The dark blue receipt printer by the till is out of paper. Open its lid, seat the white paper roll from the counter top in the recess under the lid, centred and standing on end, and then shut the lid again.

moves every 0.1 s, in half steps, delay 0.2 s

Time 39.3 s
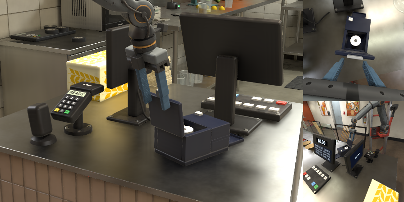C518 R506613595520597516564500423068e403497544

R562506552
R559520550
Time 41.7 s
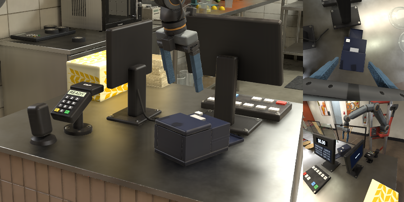C518 R526603612520597516564500423118e419511555

hold
hold
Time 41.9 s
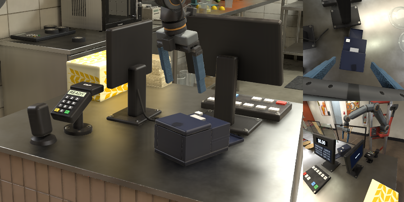C518 R526603612520597516564500423128e419511555

hold
hold
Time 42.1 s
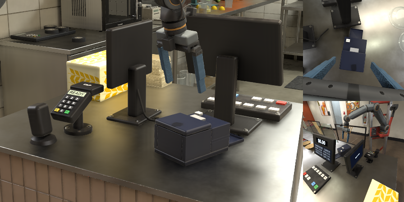C518 R526603612520597516564500423128e419511555

hold
R500502500
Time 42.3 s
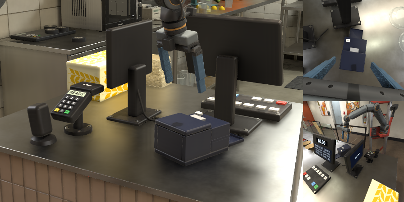C518 R526603612520597516564500423128e419511555

hold
hold
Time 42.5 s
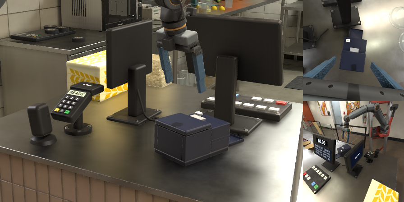C518 R526603612520597516564500423128e419511555

hold
hold
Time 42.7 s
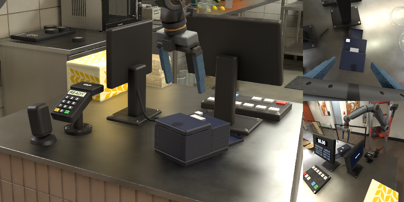C518 R526604612520597516564500423128e419512555

hold
hold
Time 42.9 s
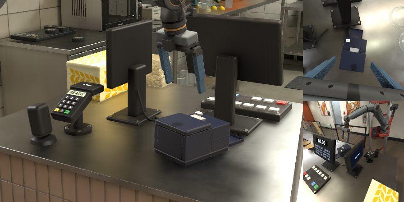C518 R526604612520597516564500423128e419512555

hold
hold
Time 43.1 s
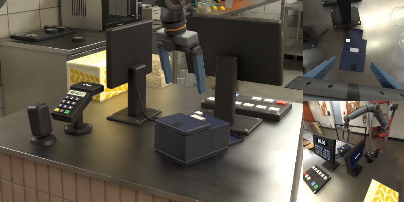C518 R526604612520597516564500423128e419512555

hold
hold
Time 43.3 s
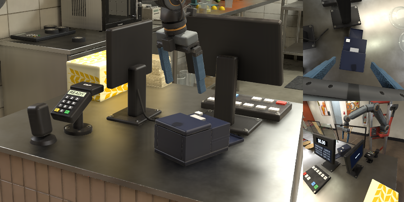C518 R526604612520597516564500423128e419512555

hold
hold
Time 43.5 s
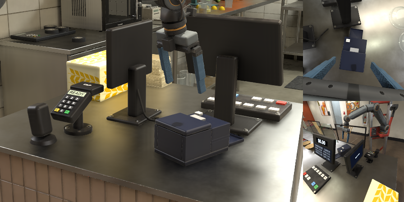C518 R526604612520597516564500423128e419512555

hold
hold
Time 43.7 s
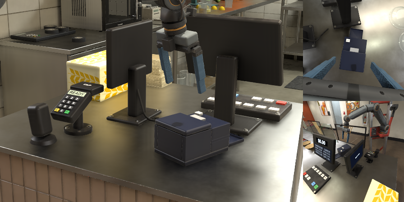C518 R526604612520597516564500423128e419512555

hold
hold
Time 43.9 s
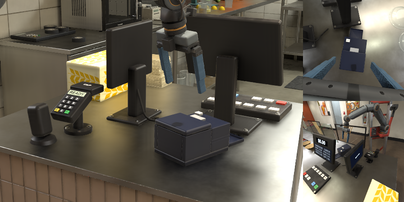C518 R526604612520597516564500423128e419512555

done
